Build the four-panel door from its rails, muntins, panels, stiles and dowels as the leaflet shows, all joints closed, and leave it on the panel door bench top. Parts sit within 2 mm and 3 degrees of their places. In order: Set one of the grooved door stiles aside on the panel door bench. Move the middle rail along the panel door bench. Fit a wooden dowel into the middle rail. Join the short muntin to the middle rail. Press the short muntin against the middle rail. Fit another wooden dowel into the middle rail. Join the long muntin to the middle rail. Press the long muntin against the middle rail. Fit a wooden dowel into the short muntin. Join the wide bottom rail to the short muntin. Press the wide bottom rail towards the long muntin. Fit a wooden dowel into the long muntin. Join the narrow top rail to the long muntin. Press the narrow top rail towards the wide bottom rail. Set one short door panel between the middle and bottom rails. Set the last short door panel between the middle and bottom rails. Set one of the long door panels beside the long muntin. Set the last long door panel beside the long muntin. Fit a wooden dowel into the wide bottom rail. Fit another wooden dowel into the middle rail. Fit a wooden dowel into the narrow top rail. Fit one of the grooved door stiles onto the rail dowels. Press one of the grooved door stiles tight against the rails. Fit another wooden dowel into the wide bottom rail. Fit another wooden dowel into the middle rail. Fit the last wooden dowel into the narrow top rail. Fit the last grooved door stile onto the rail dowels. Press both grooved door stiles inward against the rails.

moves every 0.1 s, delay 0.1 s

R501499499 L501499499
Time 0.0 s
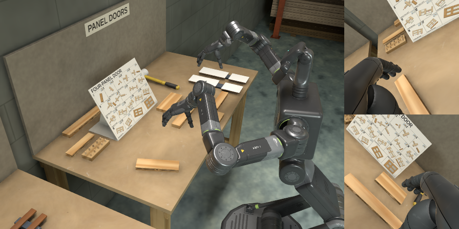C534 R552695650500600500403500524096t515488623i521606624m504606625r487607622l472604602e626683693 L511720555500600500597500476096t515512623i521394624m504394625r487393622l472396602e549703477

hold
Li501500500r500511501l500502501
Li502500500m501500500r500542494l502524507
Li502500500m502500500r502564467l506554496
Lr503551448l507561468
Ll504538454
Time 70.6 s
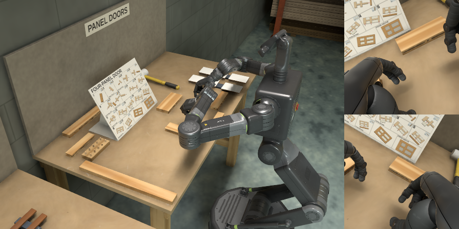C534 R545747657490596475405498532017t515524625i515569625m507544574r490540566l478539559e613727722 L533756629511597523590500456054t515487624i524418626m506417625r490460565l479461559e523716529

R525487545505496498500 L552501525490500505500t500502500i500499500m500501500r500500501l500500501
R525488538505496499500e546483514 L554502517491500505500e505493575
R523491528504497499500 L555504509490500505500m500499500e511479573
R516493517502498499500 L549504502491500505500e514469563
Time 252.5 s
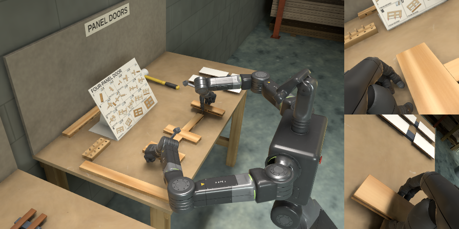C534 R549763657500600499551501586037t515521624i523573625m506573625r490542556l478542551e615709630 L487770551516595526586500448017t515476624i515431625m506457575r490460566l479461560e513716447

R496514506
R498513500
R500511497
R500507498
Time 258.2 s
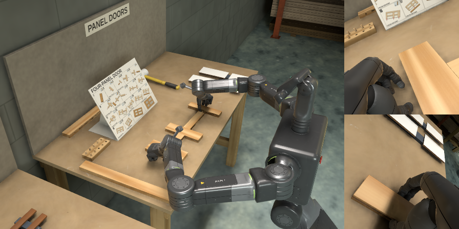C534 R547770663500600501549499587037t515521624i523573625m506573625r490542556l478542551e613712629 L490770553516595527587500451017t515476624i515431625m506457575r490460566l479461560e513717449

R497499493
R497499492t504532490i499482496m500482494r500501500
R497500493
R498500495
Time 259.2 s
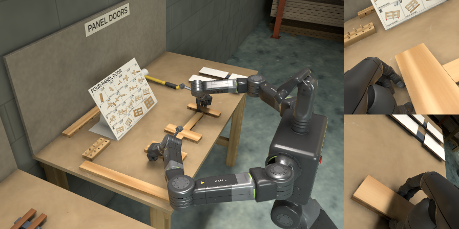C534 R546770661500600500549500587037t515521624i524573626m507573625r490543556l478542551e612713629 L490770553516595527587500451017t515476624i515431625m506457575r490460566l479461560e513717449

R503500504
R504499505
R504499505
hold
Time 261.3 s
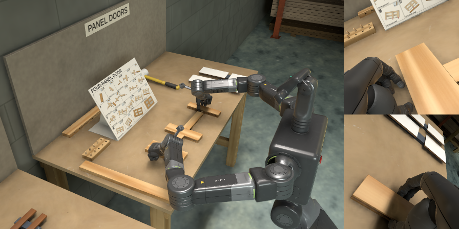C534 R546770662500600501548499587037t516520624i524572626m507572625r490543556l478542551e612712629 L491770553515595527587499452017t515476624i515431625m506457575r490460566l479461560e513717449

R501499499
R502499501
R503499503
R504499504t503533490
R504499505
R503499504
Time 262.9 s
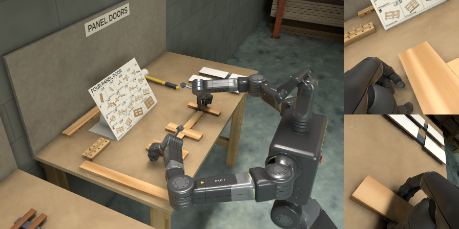C534 R547770665500600501549499587045t516515624i524575626m507575625r490543556l478542551e613712629 L491770553515595527587499452017t515476624i515431625m506457575r490460566l479461560e513717449

Rt499492500i500509500m500508500r500498506l501498503
Rr500499505l500498506
Rr500499503l500499504
Rr500500502
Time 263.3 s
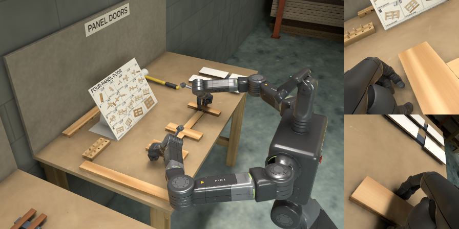C534 R547770665500600501549499587060t515508624i524583626m507583625r490541561l478539556e613712629 L491770553515595527587499452017t515476624i515431625m506457575r490460566l479461560e513717449

Rt500502500r500500502l501500502
R500495498r500500502
R500488498t500503500r500500502
R500479499r500500502l500500502
R501472499t500501500
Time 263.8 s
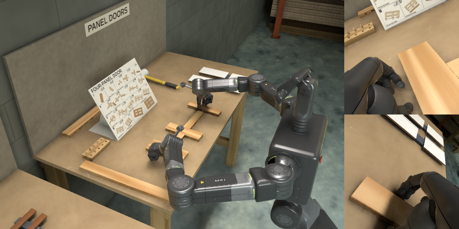C534 R547769665500600501548499587059t515509624i524584626m507583625r490541564l479539558e613711629 L491770553515595527587499452017t515476624i515431625m506457575r490460566l479461560e513717449

R501471499r500499501l500500501
R501476499r500499501
R500484499e499490499
R500491499
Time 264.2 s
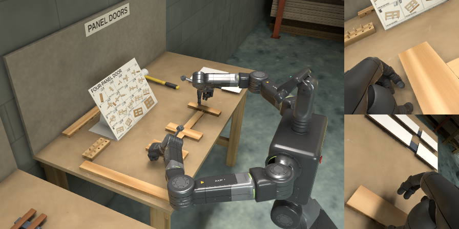C534 R547758665500600501548499587058t515510624i524584626m507583625r490540566l479539560e613707630 L491770553515595527587500452017t515476624i515431625m506457575r490460566l479461560e513717449

hold
hold
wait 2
Rt500497500i499503500m499496499
Rt500491501i496511501m498482490
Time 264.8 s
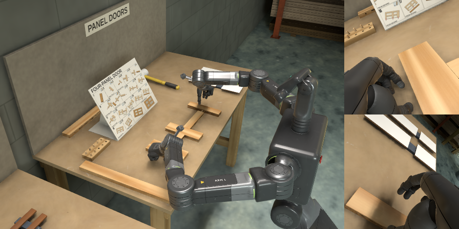C534 R547757665500600501549499587058t515510624i524584626m507583625r490540566l479539560e613705630 L491770553515595527587499452017t515476624i515431625m506457575r490460566l479461560e513717449

Rt500483500i495514500m499464469
Rt500481499i494517498m500467460
Rt500487498i494512497m502482462
Ri496507498m501495479
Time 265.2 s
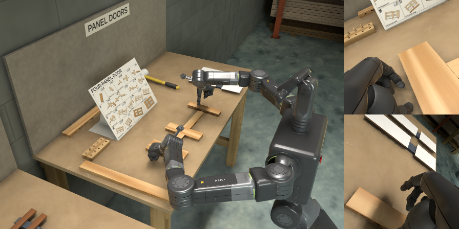C534 R547757665500600501548499587065t515494625i519599626m505548596r490540566l479539560e613705630 L491770553515595527587499452017t515476624i515431625m506457575r490460566l479461560e513717449

hold
Rm500500497
Rt500503501i500498501
R502499499500496501500t500509501i500492502
R503500500499492502500t500511501i500489502
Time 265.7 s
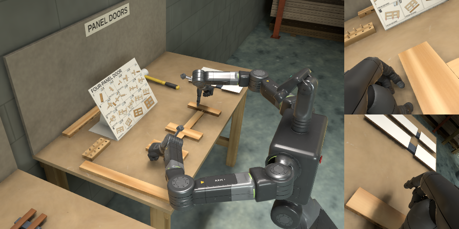C534 R547757665500600501548499588069t515490624i515604624m506544574r490540566l479539560e614705630 L491770553515595527587499452017t515476624i515431625m506457575r490460566l479461560e513717449

R504500501499488503500t500512500i500488501
R504500501499485503500t500511500i500489500
R504500501499482504500t500511500i500490500
R504501501499481504500t500513500i500490500
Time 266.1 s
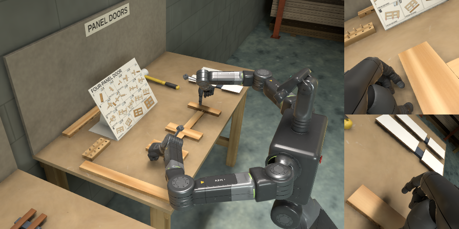C534 R548757665497600499531502595046t515505625i515589626m506544574r490540566l479539560e623706633 L491770553515595527587499452017t515476624i515431625m506457575r490460566l479461560e513717449

R504501502499481504500t500512500i500490500
R504501502499482504500t500510500i500490500
R504500502499482504500t500509500i500488500
R504500501499482504500t500501499i500496499
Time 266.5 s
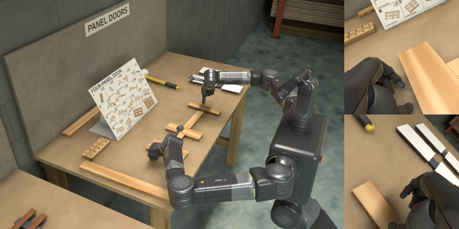C534 R550758667492600496505505600027t515519625i515576626m506544574r490540566l479539560e633707635 L491770553515595527587499452017t515476624i515431625m506457575r490460566l479461560e513717449

R504499501499481504500t501512498i501486497m500500498r500500498l500500498
R504499502498481504500t500502500i500497500m500499500r499500500l501500500
R504499502498482505500t500502501m500500501r500500501l500500501
R504499502499482505500t500506499i500494499m500500499r500501500l501500500
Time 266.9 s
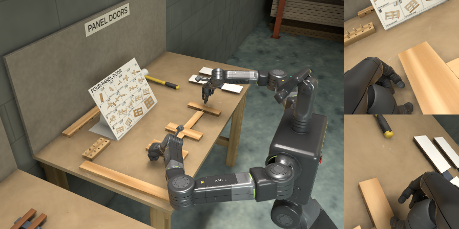C534 R551758668488599491478507597014t516526624i516567625m506543573r490540565l479539559e642708636 L491770553515595527587499452017t515476624i515431625m506457575r490460566l479461560e513717449

R504499502499482504500t500499500i500501500m500500501r500500501l500500501
R504499502499482504500l501500500
R504499502499481504500i499505501m500500501l500500501
R504499502499481504500l500500499e514498499
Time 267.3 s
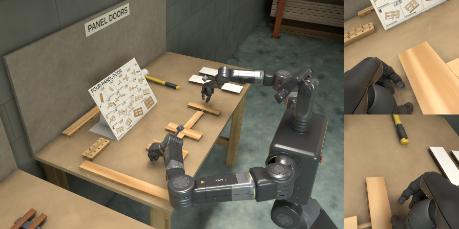C534 R552759669486598486457506590014t515526624i516567625m506543574r490540566l479539560e647709636 L491770553515595527587499452017t515476624i515431625m506457575r490460566l479461560e513717449

R504499502498482504500
R503499501498482504500
R504500502499482504500
R504502502499482504500
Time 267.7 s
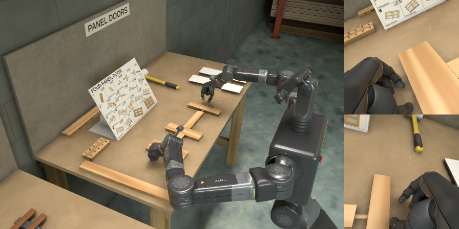C534 R553759670485597479432505573017t515524624i515569625m506543574r490540566l479539559e652709636 L491770553515595527587499452017t515476624i515431625m506457575r490460566l479461560e513717449

R503503502499482504500
R503504502499482504500l500500501
R502503501500485504500
R502502500500489503500
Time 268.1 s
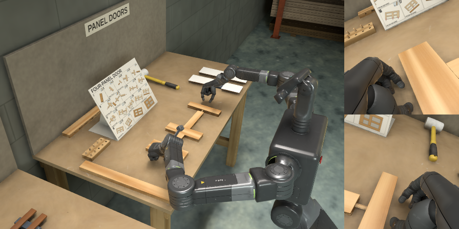C534 R554761671486596475417502556017t515524624i515569625m506543574r490540566l479539559e652710636 L491770553515595527587500452017t515476624i515431625m506457575r490460566l479461560e513717449

hold
hold
R501498499500500500500
hold
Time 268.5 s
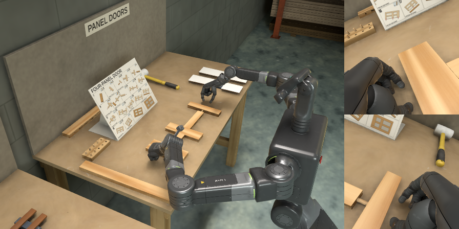C534 R555761671486595473412500548017t515524624i515569625m506543574r490540567l478539560e652712636 L491770553515595527587499452017t515476624i515431625m506457575r490460566l479461560e513717449

R501499499
R501502498 L501499500
R501507498
R501512497 L502499501
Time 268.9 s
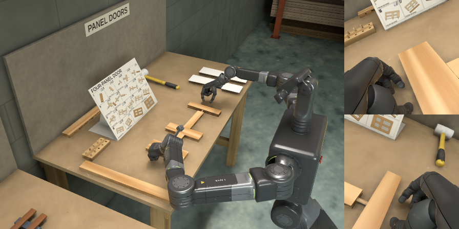C534 R555762671486595473412500548017t515524624i515569625m506543574r490540567l478539560e652712636 L491770554515595527587499451017t515476624i515431625m506457575r490460566l479461560e513717449

R500516497 L502499501501499501500
R500515497
R501513498
R500507497 L501499501
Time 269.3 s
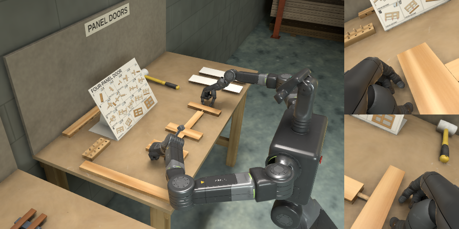C534 R555768670486595473412500548017t515524624i515569625m506543574r490540567l478539560e651714635 L491770554514595527588501452017t515476624i515431625m506457575r490460566l479461560e513717450

R498503494 L503499503
R496500491 L505499506
R495500489i500501500 L506500508
R495500488 L506500509
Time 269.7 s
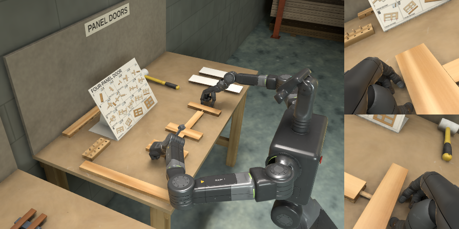C534 R554770669485595473412500548017t515524624i515569625m506543574r490540567l478539560e651714635 L492770556514595528588501452017t515476624i515431625m506457575r490460566l479461560e513717451

R494501487t501500501 L508500511
R492502485t502500501 L509501513t503500501
R491502483499499501500t503500501i501500500 L511501514
R489503481t504499501e498498500 L513502516501502499500t504501501
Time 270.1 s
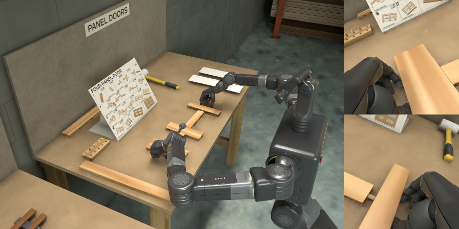C534 R553770667486596474413500549017t512525624i514570625m506543574r490540567l478539560e652714635 L493770558513595527589501454017t512475624i514430625m506457575r490460566l479461560e513718454

R487503478t505498501 L514502518t505501501i501501500
R486503478t506497501i502497500 L515502518t506501500
Rt507496501i502496500 Lt508502500
R488503481i502495500 Li502502500
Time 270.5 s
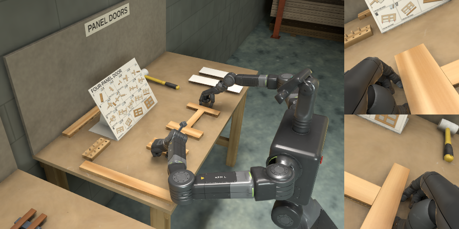C534 R553770665485596476414500551016t511527624i514573626m506543574r490540567l478539560e652713635 L493770560512596526590501456017t511475624i514430625m506457575r490460566l479461560e513718457

Rt508495501i502494500 Lt510502501
Rt509495501i503494500
R489503482t510495501i503493499 L513502513t506498500i501503500m500500499r500500499
R493502490t511495501 L507500506t505494499i502507499m500500497r500500497l500500498e500498501
R496501498497496501500t511495501i503493499 L501499499503506498500l501500497
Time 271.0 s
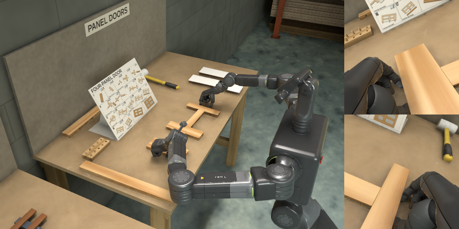C534 R552770665485596476414499551017t512526624i514571626m506543574r490540567l478539560e652713635 L493770560512596526590501456017t511475624i514430625m506456574r490460566l479461560e513718457

R494500496498496501500t511495501 L500499494502504498500t504496500i501506499m500500497r500500497
R491500491499496500500 L501499490501501499500m500500497r500500497l501499497
R489500487499496500500 L503498487501498500500t502500501i501502500m500500497
R488500487499497501500t507501500 L504499486501498500500t502501500i501501500r499499498l500499499
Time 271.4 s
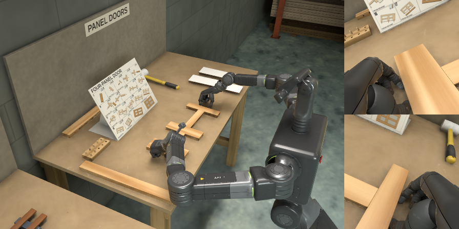C534 R551770665486595473412501547019t516520625i517566625m506543574r490540567l478539560e649714636 L493770558514595527588500453011t513471624i515433625m507456570r491460562l479461556e513717452

R488500487500497501500i500501500 L504499487501498499500t502502500i501500500r499499500
R489500488500497501500t507503499 L503499488500498499500m500500501r500500501l500500501
R492500490t506504499i499502500 L503499493i500499500m500500502r500500502l500500502
R495500493i499502500 Lt502502501m500500503
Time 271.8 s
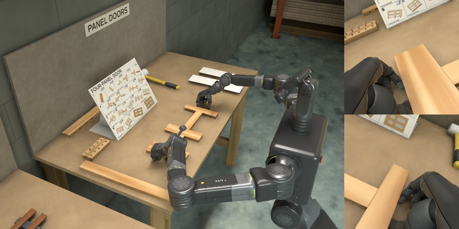C534 R547770662487595473410500544019t516521625i516566625m506543574r490540567l478539560e647714636 L493770552513595528590500457012t514472623i515433625m507457569r490459562l479460556e513718448

Rt503503500i499501500 Lr500500502l500501502
Rt501507499i500497499m500500499r500500498l501500499
Rt500511498i500492498m500500497r500500497l501500497 Lm500500501
R499499498 L501498499r500500501
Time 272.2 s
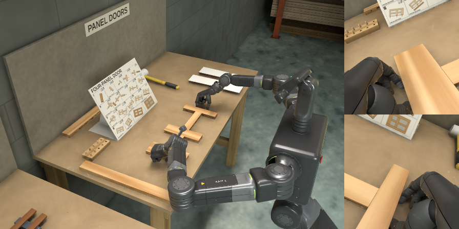C534 R546770662487595472410500544016t515524624i515565624m506543573r490540565l479539559e646714636 L493770552513595528590500457013t513473624i515432625m507457571r490459564l479461558e513718448

R500498501m500500497r500500497l501500497 L500497497m500500501
R502494504t501503500i500499500m500500497r500500497l501500497 L499493494t501502500
R504488506t501498501i500504501m500500497r500500497 L498487492i500499500l500500501
R505481506500500500500t500493502i499509502m500499503r500501503l500500502 L497481491t500502500m499500502r500500501
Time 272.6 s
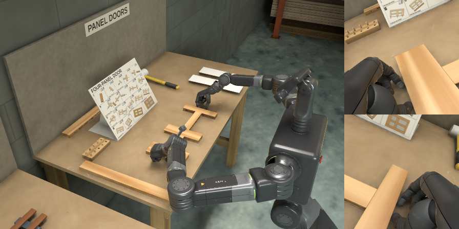C534 R547769663487595472410500543006t515531623i516561623m507543569r490540562l479539555e646714636 L493769551513595528590500456015t515474624i515432625m507457572r490459565l479461558e513717447

R504475505m500500505 L497477493l500500501e499486494
R503475503 L499476495e499485496
R502478502r500500502l500500502 L499479496
R501485500 L499486497
